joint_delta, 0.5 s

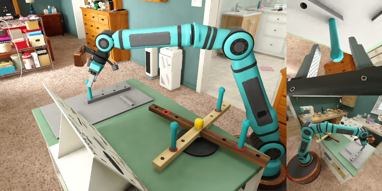R joints 54 21 73 0 60 0, 598 -726 124, 26 -35 -90, 80 60 0, 51. Camera 1105 103 555, -63 -60 -48, -68 73 -3

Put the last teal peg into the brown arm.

R500519515500466500500
